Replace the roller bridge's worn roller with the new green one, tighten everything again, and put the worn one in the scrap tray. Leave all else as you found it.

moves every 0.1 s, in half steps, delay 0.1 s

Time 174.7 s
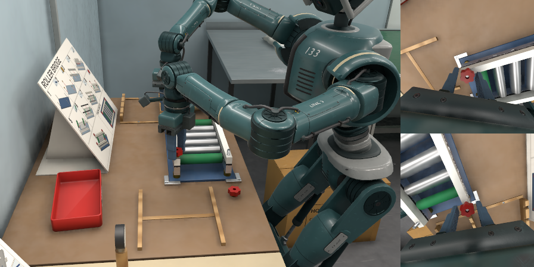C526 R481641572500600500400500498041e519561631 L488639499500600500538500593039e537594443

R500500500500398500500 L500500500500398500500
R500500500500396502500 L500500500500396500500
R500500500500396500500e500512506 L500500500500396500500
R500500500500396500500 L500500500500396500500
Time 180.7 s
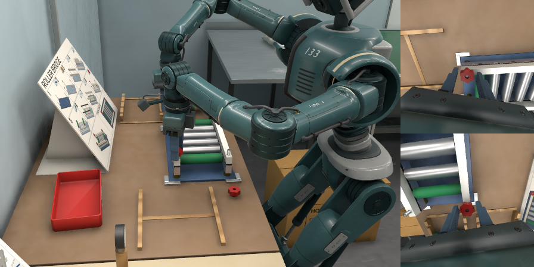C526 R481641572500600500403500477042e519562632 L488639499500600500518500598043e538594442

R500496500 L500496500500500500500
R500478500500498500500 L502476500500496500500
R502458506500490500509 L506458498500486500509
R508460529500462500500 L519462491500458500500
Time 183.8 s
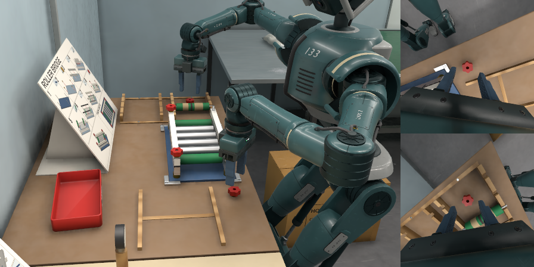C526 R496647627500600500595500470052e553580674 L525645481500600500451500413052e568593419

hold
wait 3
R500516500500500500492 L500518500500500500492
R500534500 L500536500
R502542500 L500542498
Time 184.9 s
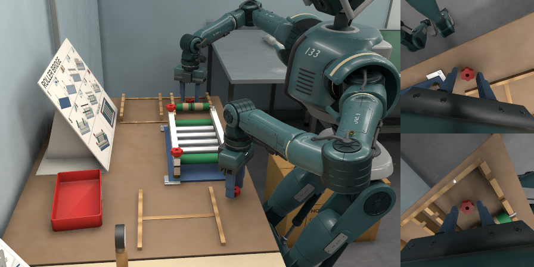C526 R496657627500600500595500470044e552582673 L525656481500600500451500413044e568597419

hold
L500500500
R500500500500500500484 L502500500500500500484
hold
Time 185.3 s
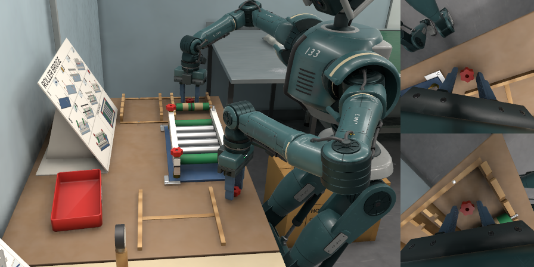C526 R496658627500600500595500470044e551582673 L525657481500600500451500413044e568597419

L500500500
hold
hold
L500500500500500500496
R500500500500500500496
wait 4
R502480496500494500500 L498480502500496500500
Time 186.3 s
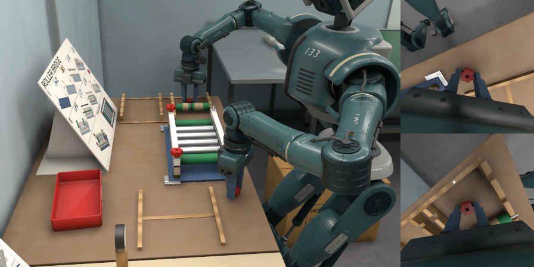C526 R496658627500600500595500470031e551582673 L525657481500600500451500413030e568597419

R505458490500484500500 L498458504500490500500
R507434483500476500500 L500434506500484500500
R508418477500468500500e502476498 L499418510500478500500
R512416469500454500500e498470494 L497416516500464500500
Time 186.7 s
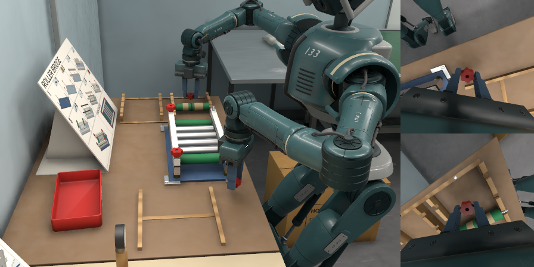C526 R497649625500600500598500480031e552581673 L525648482500600500457500410030e567595419

R515426461502442500500 L496428524500448498500
R519452453502432500500 L496452530498434498500
R518478449500424498500 L496474532498426498500
R518492447500422498500 L494488534500424500500
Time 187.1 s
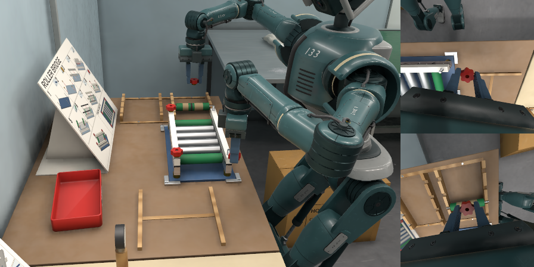C526 R500634616499600500597500522031e551575671 L525633487500600500493500400030e561590422

R518496447500422500500 L494494534500424500500
R520498446500422500500e475484482 L496494534500422500500e469486520
R520498446500422500500e472480478 L496494534500422500500
R518498449500422500500e470484476 L496498532500426500500
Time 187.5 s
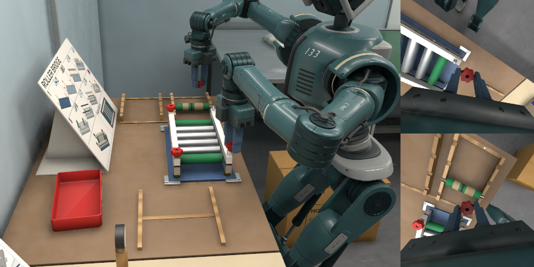C526 R504632605500600500567500574031e545573667 L523630494500600500550500413030e554588427

R518496447500420500500e470488476 L496500530500434500500
R518496447500422498500e468488472 L496502524500444500500
R520498446500422498500e468488470 L497506518500456500500
R520498446500422500500e468488468 L499514512500474500500
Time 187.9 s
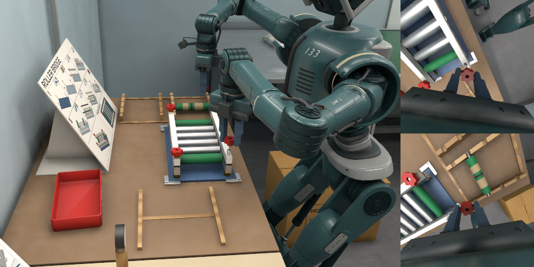C526 R509632593500600501514499599031e538569661 L523630501500600500585500448030e548586431

R518496449500424500500e468490466 L500518504500490500500
R519496451498426500500e472492466 L500512500
R517498455498432500500e474494468 L500504500
R513504461500444500500e474498470
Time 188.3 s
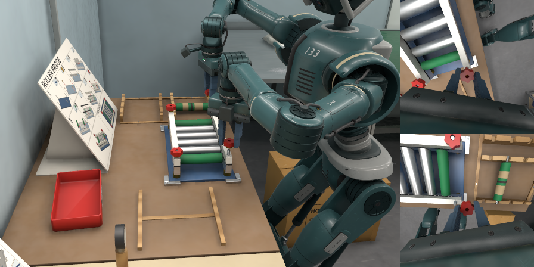C526 R513631582500600500456500590031e531567654 L522633502500600500591500459030e547587432

R510510469500456500500e478500473
R507516483500474500500
R504518494
R500512500500498500500
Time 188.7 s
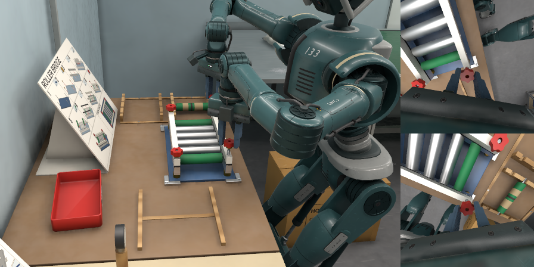C526 R515633575500600500429500570031e526567648 L522633502500600500591500459030e547587432

hold
R500500500
R500500500
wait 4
R500502500 L500502500
R500506500 L498506500
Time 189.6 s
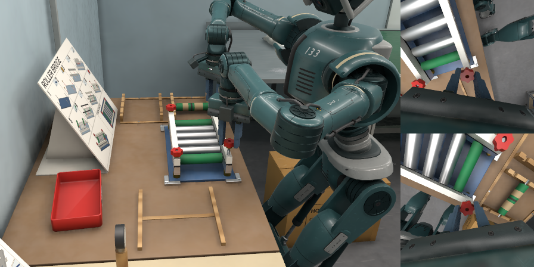C526 R515634575500600500428500570031e526568648 L522633502500600500591500459030e547587432

R500510500 L500510500
R500510500 L500510500
R500510500 L500510500
R500510500 L500510500
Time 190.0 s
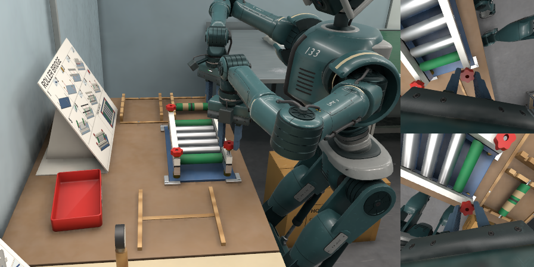C526 R515636575500600500428500570031e526568648 L522635502500600500591500459030e547588432

R500510500 L500508500
R500508500 L500508500
R500506500 L500506500
hold
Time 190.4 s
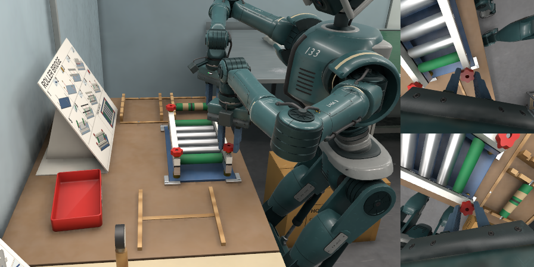C526 R516638575500600500428500570031e525569648 L522637502500600500591500459030e547589432

hold
R498504500 L500504500
R498506500500504500500 L500506500500502500500
R498506500500522500500 L500504500500522500500
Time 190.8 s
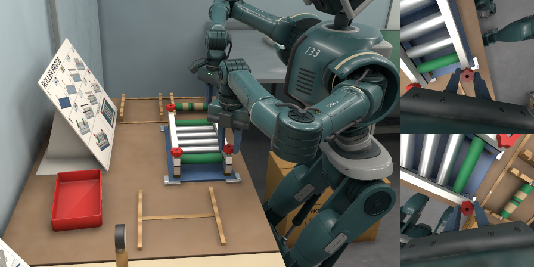C526 R516639575500600500429500570031e525570648 L522637502500600500591500458030e547589432

R498506500500546500500 L500504500500546500500
R498506500500572500500e502492500 L500504500500572500500
R498506500500592500500 L500504500500592500500
R498506500500602500500 L500504500502602500500
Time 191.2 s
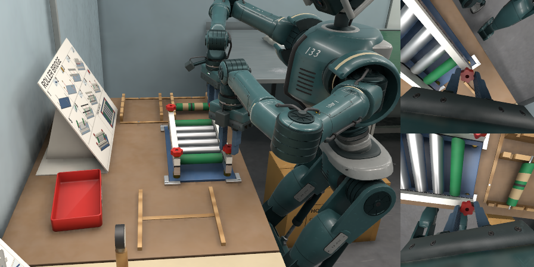C526 R516639575500600500463500593031e525569648 L522637502500600500567500426030e547590432

R498506500498604500500e502492498 L500504500502604500500
R498506500498602500500 L500504500500602500500
R498506502500604500500 L500504500500602500500
R498506502500604500500e502492496 L500504500500604500500
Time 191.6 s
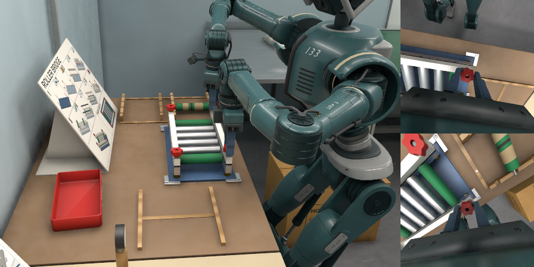C526 R516639575500600500538500593031e526567647 L522638502500600500496500400030e547591432

R498506502500604500500 L500504500500604500500e500496500
R498506502500604500500 L500504500500604500500
R498506502500604500500e500492496 L500504500500604500500
R498506502500602500500 L500504500500602500500
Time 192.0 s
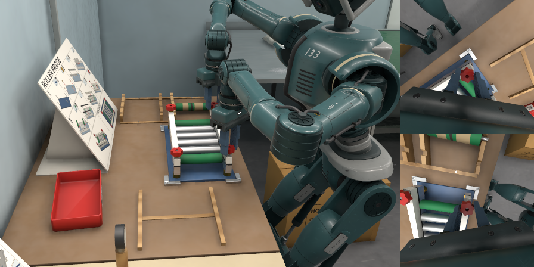C526 R515639575500600500592500539031e526565647 L522638502500600500427500431030e547590432

R500506502500602500500e502486496 L500504500500602500500
R500506502500604500500 L500504500500602498500
R500506504500604500500 L500504500500604500500
R500506504500604500500e504488496 L500504500500604500500
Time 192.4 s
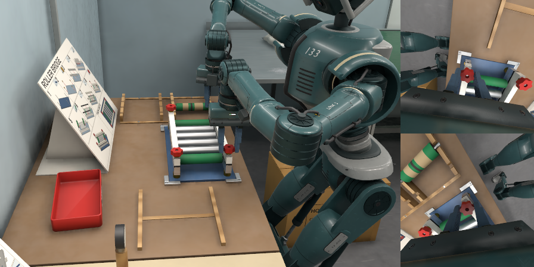C526 R515639575500600500589500455031e527562646 L522638502499600500401499512030e547591432

R500506502500602500500 L500504500500602500500
R500506502500602500500 L500504500500602500500
R502506502500604498500e502486494 L500504500500602498500
R502506502500604498500 L500504500500602498500
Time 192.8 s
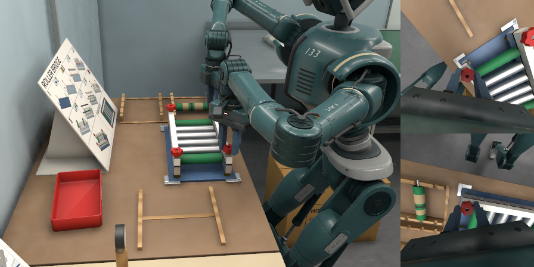C526 R515639575499600500542500409031e527560645 L522638502499600500430500572030e547592432

R502506502500602498500 L500504500500602500500
R502506502500602498500 L500504500500602500500e500498500
R502506500500604500500e503482492 L500504500500602500500
R502506500500604500500 L500504500500602500500
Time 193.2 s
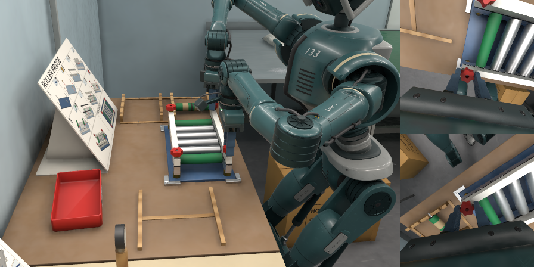C526 R515639575500600500467500406031e528557644 L522638502500600500500500600030e547592432

R502506500498602498500 L500504500500602500500
R502506500498602498500e505482490 L500504500500602500500
R502506500500596500500 L500504500500596500500
R500506500500562500500 L500504500500560500500
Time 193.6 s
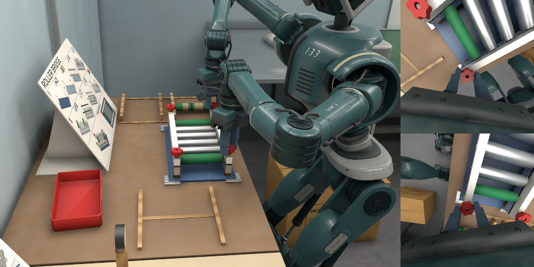C526 R515639575500600500411500455031e529553642 L522638502499600500569500572030e547592432

L500504500500520498500
hold
R500506500500502500500
L500504500500500500500
hold
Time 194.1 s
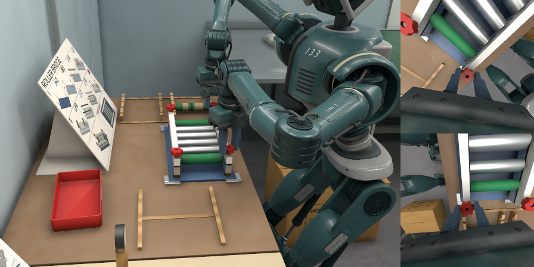C526 R515639575500600500404500472031e530551641 L522638502500600500581500559030e547593432

R500500500 L500500500
hold
hold
hold
R500502500500478500510 L500502500500478500510
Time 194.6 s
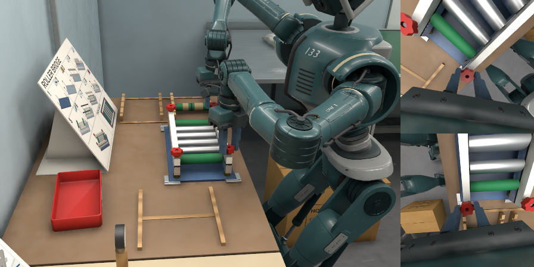C526 R515639575500600500404500472031e530551641 L522638502500600500581500559030e547593432

R500504500500452500508 L500504500500452500509
R500504500500428498500 L500504500500426500500
R500502500500408498500 L500502500500408500500
R500502500500400500500e496514506 L500500500500400500500
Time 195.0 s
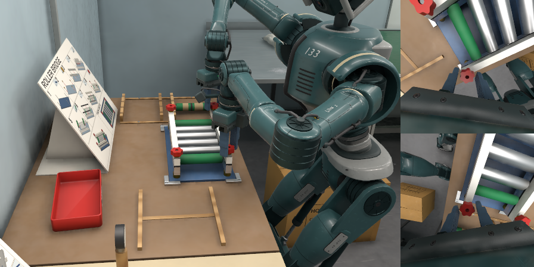C526 R515639575500600500424500435039e529553642 L522638502500600500549500587039e547593432

R500500500500398502500 L500500500500396500500
R500500500500398500500 L500500498500396500500e502494498
R500500500500398500500 L500500500500398500500
R500502500500398500500 L500500500500398500500
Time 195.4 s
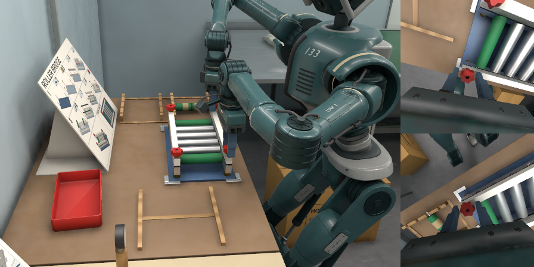C526 R515639575500600500491500400039e528557644 L522638502499600500473500596039e547593432

R500500500500398500500e498512504 L500500500500396498500
R500500500500398500500 L500500500500396500500
R500500500500398500500 L500500500500396500500
R500500500500398500500 L500500500500398500500e500494500
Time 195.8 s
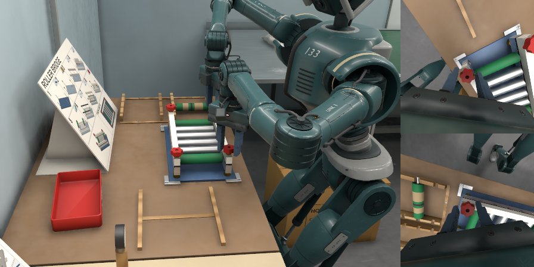C526 R515639575500600500564500423039e527560645 L522638502500600500413500549039e547593432

R500500500500398502500e498508502 L500500500500396500500
R500500500500398500500 L500500500500396500500
R500500500500398500500 L500500500500396500500
R500502500500400500500e498510502 L500502500500398500500
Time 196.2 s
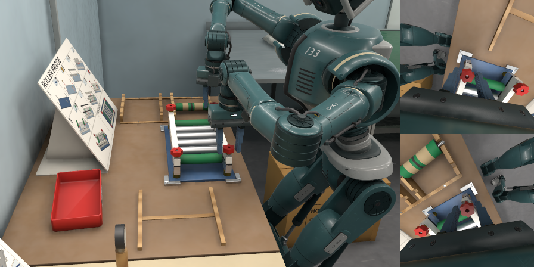C526 R515639575500600500600500490039e526563646 L522638502500600500404500472039e547591432

R500500500500398500500 L500500500500396500500
R500500500500396500500 L500500500500396500500
R500500500500398500500e498508500 L500500500500396498500
R500500500502398500500 L500500500500398498500
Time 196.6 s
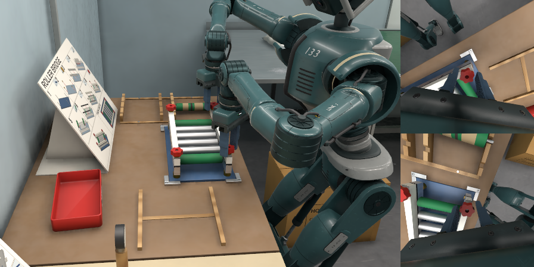C526 R515640575500600500577500563039e526566647 L522638502500600500452500412039e547592432

R500500500500398502500 L500500500498398500500
R500502500500398500500e498510502 L500500500498396500500e498494500
R500500500500398500500 L500500502500396500500
R500500500500398500500 L500500500500396500500
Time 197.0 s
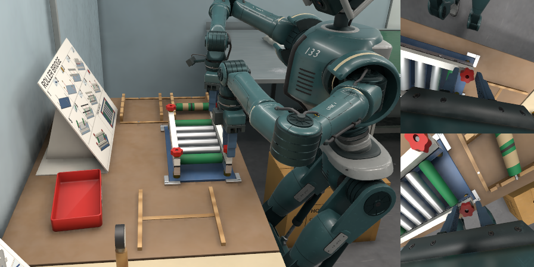C526 R515640575500600500511500599039e526568648 L522638502500600500528500404039e547591432

R500500500502398500500e498506500 L500500500500396500500
R500500500502398500500 L500500500498398500500
R500500500500408500489 L500500500498408500488
R500500500500464500500 L500500500500462500500
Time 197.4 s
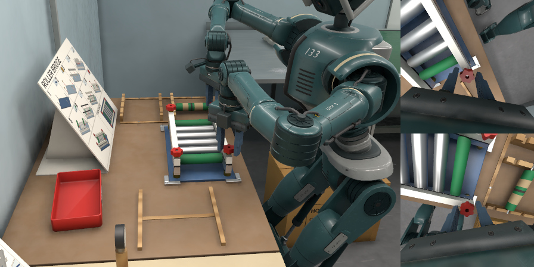C526 R515639575500600500439500579039e525570648 L522638502500600500587500451039e547591432

R500500500500526500500e500492498 L500500500502524500500e502494498
R498500500500570500500 L500500500502570500500
R498500500500592500500 L500500500500594500500
R498500500500602500496e502490496 L500500500500602500496
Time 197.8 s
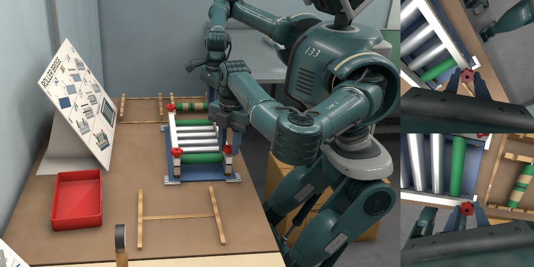C526 R516640575500600500469500595031e525569648 L522638502500600500566500425030e547591432

R498500500500606500500 L500500500500604500500
R498500502500606500500 L500500500500604500500
R498500502500606500500e504486498 L500500500500606500500
R498500502500604500500 L500500500500604500500e502496496
